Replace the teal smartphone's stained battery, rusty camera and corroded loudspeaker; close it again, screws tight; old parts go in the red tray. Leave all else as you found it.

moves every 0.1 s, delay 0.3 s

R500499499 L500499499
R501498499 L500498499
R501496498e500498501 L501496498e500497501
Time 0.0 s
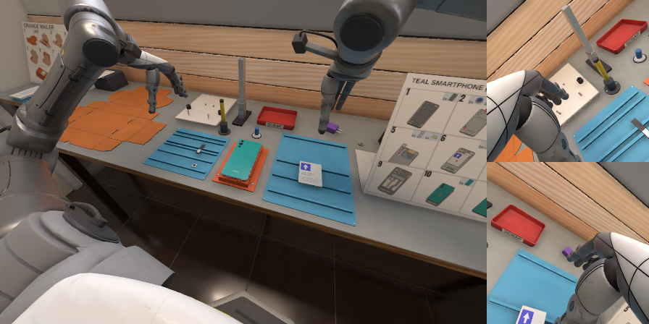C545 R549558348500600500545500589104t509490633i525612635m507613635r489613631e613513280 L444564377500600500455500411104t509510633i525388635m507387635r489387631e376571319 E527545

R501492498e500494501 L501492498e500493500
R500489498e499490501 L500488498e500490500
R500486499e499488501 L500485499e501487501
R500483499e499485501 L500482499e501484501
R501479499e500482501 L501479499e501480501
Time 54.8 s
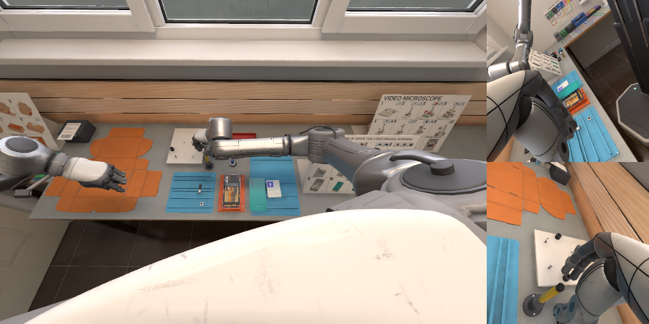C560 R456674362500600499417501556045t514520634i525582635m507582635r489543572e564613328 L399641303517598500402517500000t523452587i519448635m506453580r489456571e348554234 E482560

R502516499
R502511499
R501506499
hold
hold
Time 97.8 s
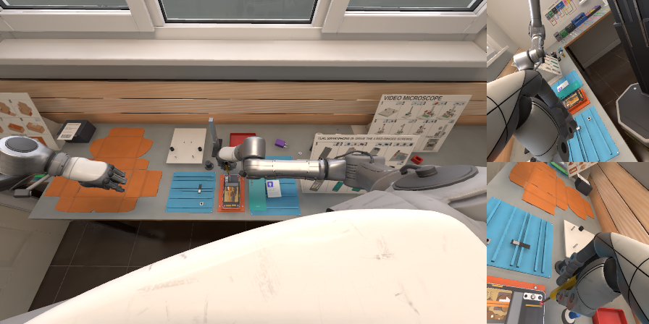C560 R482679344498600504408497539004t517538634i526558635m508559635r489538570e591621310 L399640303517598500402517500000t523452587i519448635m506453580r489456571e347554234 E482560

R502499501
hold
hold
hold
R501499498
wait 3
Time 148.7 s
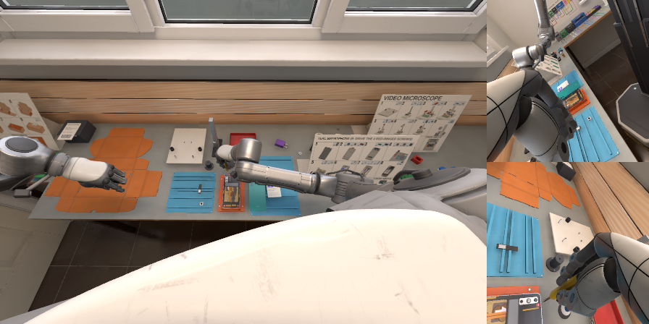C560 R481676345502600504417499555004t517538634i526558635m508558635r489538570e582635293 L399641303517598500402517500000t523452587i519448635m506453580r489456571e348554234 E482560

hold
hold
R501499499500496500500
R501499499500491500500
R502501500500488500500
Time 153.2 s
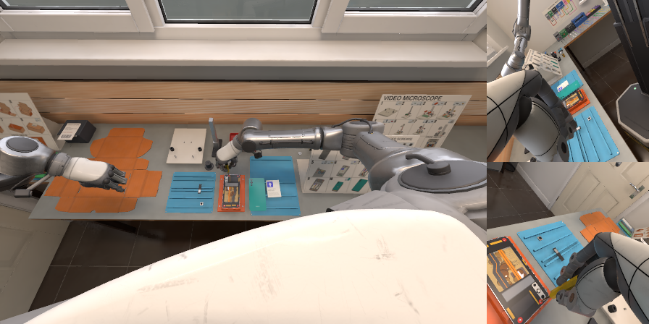C560 R482680345495600502413497451004t517538634i526558635m508558635r489538570e582602334 L399641303517598500402517500000t523452587i519448635m506453580r489456571e347554234 E482560

R501501500500453498500
R500501499500461499500
R501500499500471499500
R502500499500484499500
hold
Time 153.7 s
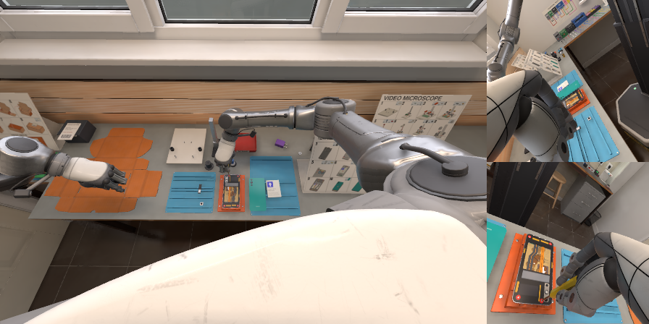C560 R482680345496600499475498403004t517538634i526558635m508558635r489538570e560597341 L399641303517598500402517500000t523452587i519448635m506453580r489456571e348554234 E482560

R502501499500499499500
hold
R501499499500500500500
R501497500
R501495500
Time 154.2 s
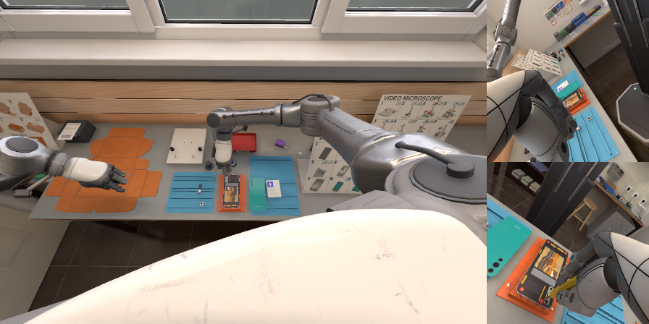C560 R482680344497600498494498400004t517538634i526558635m508558635r489538570e555596342 L399641303517598500402517500000t523452587i519448635m506453580r489456571e348554234 E482560

R501492499
R501491498
R501494499
hold
hold
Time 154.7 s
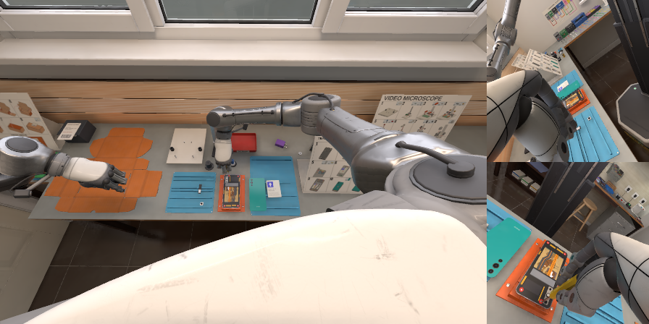C560 R482679344497600498494497400004t517538634i526558635m508558635r489538570e556595342 L399641302517598500402517500000t523452587i519448635m506453580r489456571e348554234 E482560

R501499499500506500500
R501499499500514500500
R502499499501526500500
R502500499501537500500
R502500500501544500500e543507489
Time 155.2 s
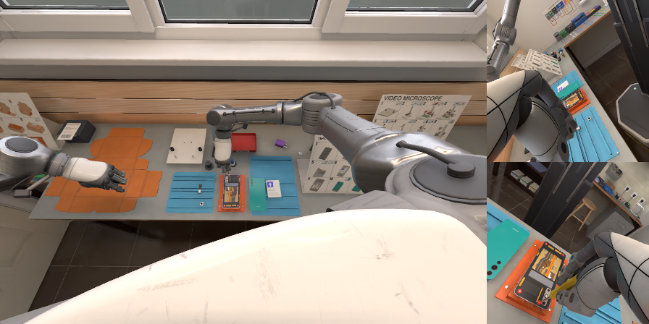C560 R482677344497600498489498401004t517538634i526558635m508558635r489538570e559595342 L399641302518598500402518500000t523452587i519448635m506453580r489456571e348554234 E482560

R502500500501548501500
R501499499501550501500
R501499498501550501500
R500499498501550502500e533532462
R500499498501549502500
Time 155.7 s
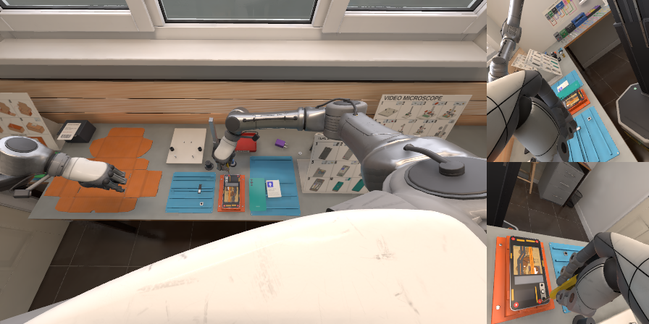C560 R482677345498600502426500433004t517538634i526558635m508558635r489538570e580599335 L399640302517598500402517499000t523452587i519448635m506453580r489456571e347554234 E482560

R500499499501547501500
R500499499502543501500e498552442
R501500499502532501500
R501500499502521500500
R500500500502511500500
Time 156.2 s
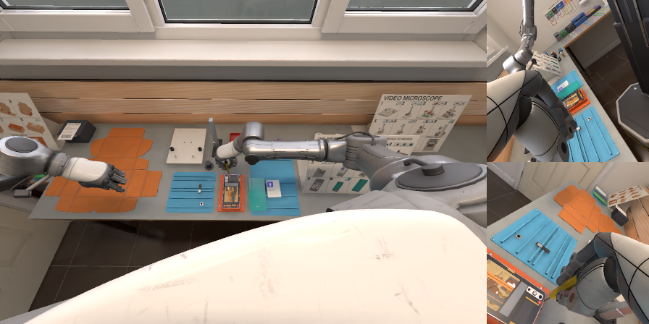C560 R482677345500600502401500513004t517538634i526558635m508558635r489538570e589620312 L399641303517598500402517500000t523452587i519448635m506453580r489456571e347554234 E482560

R501500500
hold
hold
R502499498501500501500
R503499497502500502500
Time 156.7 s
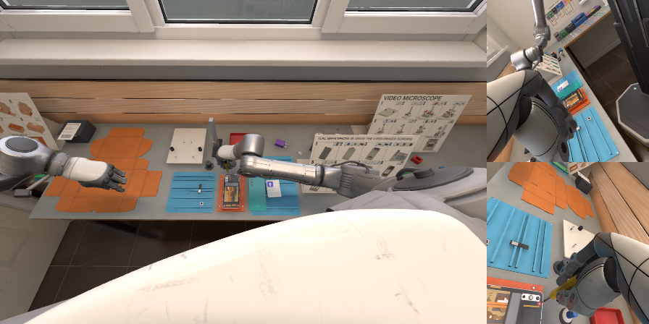C560 R482677345500600504408499539004t517538634i526558635m508558635r489538570e588627304 L399641303517598500402517499000t523452587i519448635m506453580r489456571e348554235 E482560

R503501498502500502500
R502504499
R501505500
R500504499
R501502499
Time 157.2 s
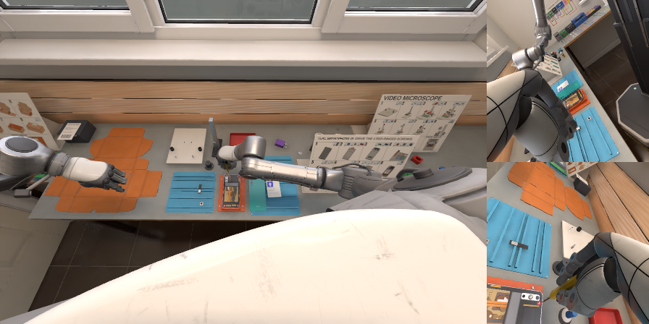C560 R482678345498600506408496539004t517538634i526558635m508558635r489538570e589628302 L399641303517598500402517500000t523452587i519448635m506453580r489456571e348554234 E482560

hold
hold
hold
hold
hold
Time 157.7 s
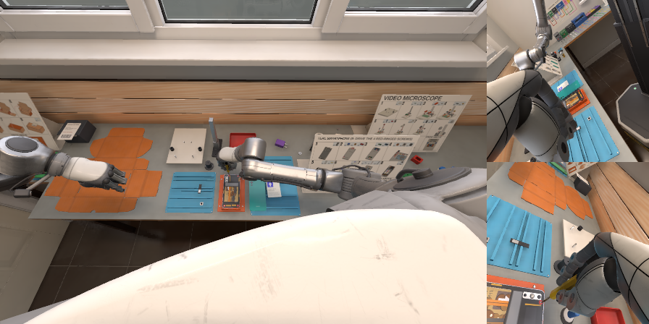C560 R482679345498600506408496539004t517538634i526558635m508558635r489538570e589628301 L399641303517598500402517500000t523452587i519448635m506453580r489456571e347554234 E482560

R500500500
R500501499
R500503499
R501505499
R502505499
R502503499500498500500
R502502499500489500500
R501502500500478500500
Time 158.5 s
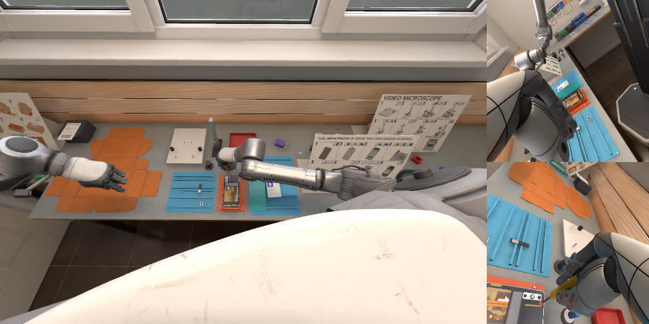C560 R482680345498600506408496539004t517538633i526558635m508558635r489538570e588629301 L399641303517598500402517500000t523452587i519448635m506453580r489456571e347554235 E482560

R502502500499466500500
R503502500499457500500
R504502501499456500500
R504501501498460499500
R503501501498462499500
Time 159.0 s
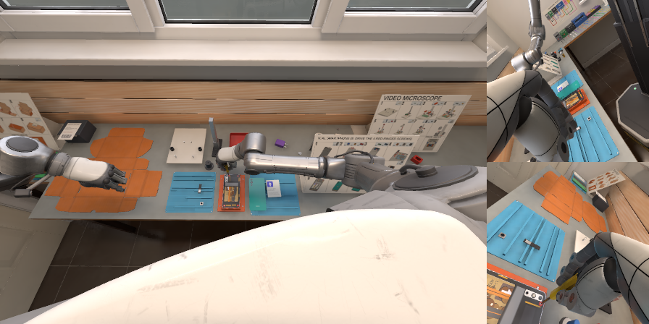C560 R481680345496600506400496503004t517538633i526558635m508558635r489538570e590612321 L399641303517598500402517500000t523452587i519448635m506453580r489456571e347554235 E482560

R502501500498461499500
R502500499499457498500
R502500498499454498500
R501500499499459499500
R501501499499469499500
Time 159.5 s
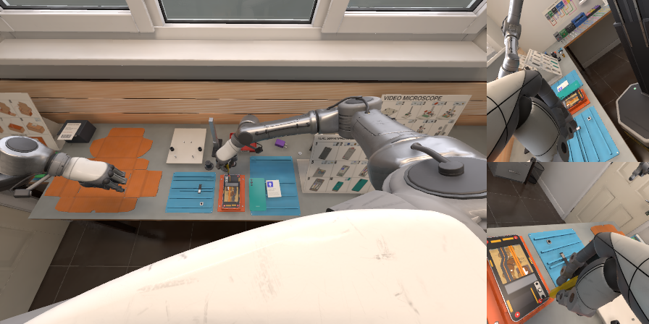C560 R482680345494600502419497442004t517538633i526558635m508558635r489538570e580594339 L399641303517598500402517500000t523452587i519448635m506453580r489456571e348554234 E482560

R501501499499483499500
hold
R502501499500499499500
hold
R501499499500500500500
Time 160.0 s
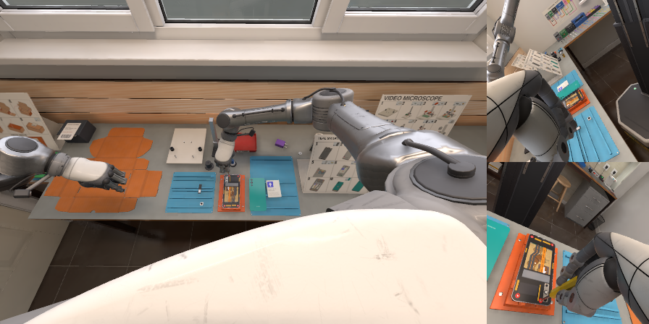C560 R482680345495600499467497406004t517538634i526558635m508558635r489538570e563592343 L399641303517598500402517500000t523452587i519448635m506453580r489456571e348554234 E482560

R501497499
R502495499
R502492499
R502492499
R501494499
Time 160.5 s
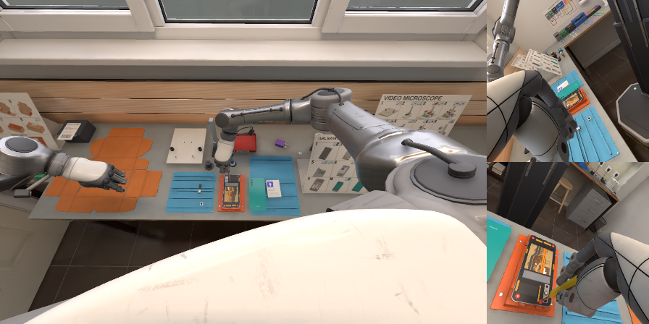C560 R482680344496600498467497406004t517538634i526558635m508558635r489538570e563592343 L399641302517598500402517500000t523452587i519448635m506453580r489456571e348554234 E482560

hold
hold
hold
R501499499500506500500
R501499499500515500500
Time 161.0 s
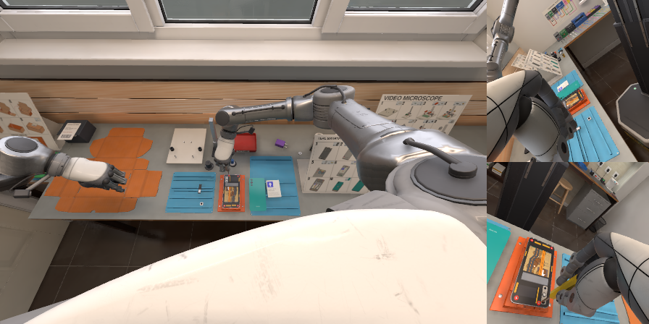C560 R482677344496600498467497406004t517538634i526558635m508558635r489538570e563591344 L399641302517598500402517500000t523452587i519448635m506453580r489456571e348554234 E482560

R502499500501528500500
R502500500501539500500
R503500499501546500500e541502489
R502500499501549501500
R501499499501550502500e539526471
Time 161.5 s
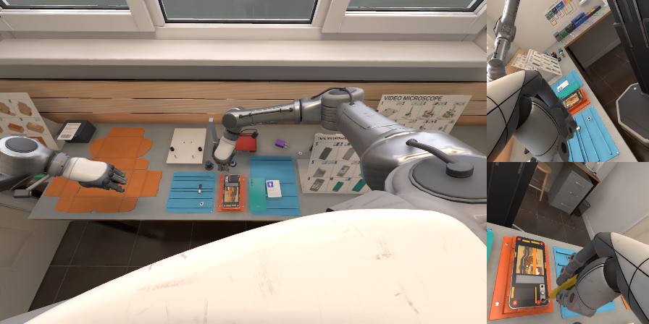C560 R482677345497600501436498424004t517538634i526558635m508558635r489538570e574591342 L399641302518598500402518500000t523452587i519448635m506453580r489456571e348554234 E482560

R499499497501549502500
R500499497502548502500
R500499498503546501500
R501499500502537501500
R501500501502525501500
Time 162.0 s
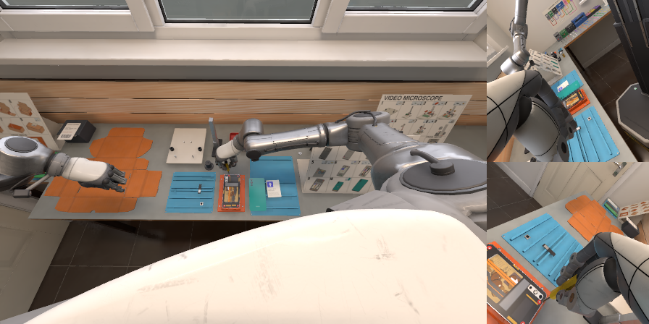C560 R482677345499600503400499500004t517538634i526558635m508558635r489538570e591607325 L399640302517598500402517499000t523452587i519448635m506453580r489456571e347554234 E482560

R501500500502513500500
hold
R501500500501501500500
hold
R501499499
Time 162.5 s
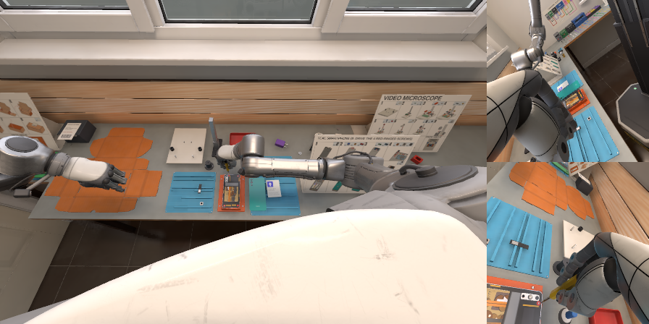C560 R482677345500600505408498539004t517538634i526558635m508558635r489538570e590622310 L399640303517598500402517500000t523452587i519448635m506453580r489456571e348554235 E482560

R502499497501500501500
R503499496502500503500
R503501497
R502503499
R501504500
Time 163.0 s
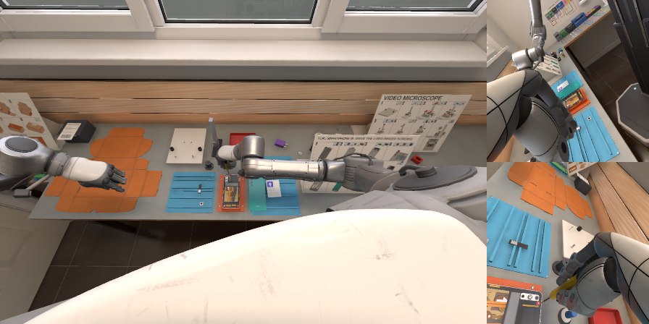C560 R482677345499600506408497539004t517538634i526558635m508558635r489538570e590623309 L399640303517598500402517500000t523452587i519448635m506453580r489456571e348554234 E482560

R500505499
R501503499
hold
hold
hold
